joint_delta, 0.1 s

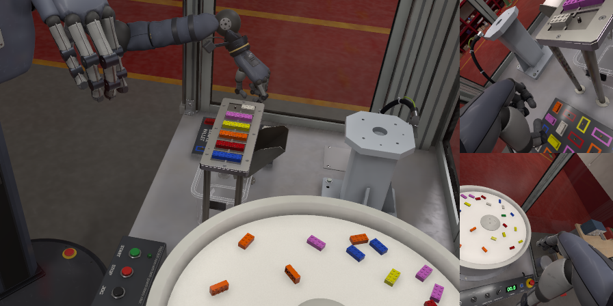R joints 118 10 -80 65 -102 94 -126, 610 -11 1381, 0 0 -100, 100 0 0, 96, tips 15 -12 123, 21 106 124, 4 106 125, -13 107 122, -28 104 102. L joints -24 32 58 95 60 -74 -34, 286 637 901, 0 -1 -100, -98 -18 0, 10, tips 17 -29 106, 17 -65 108, 6 -44 74, -10 -40 66, -22 -39 60. Torso joints 783. Base. Camera 1146 -297 1721, -55 56 -62, 68 73 6

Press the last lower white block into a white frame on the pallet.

R500500500500500500500500 L488545519527575431467500t500500500i500500500m500500500r500500500l500500500
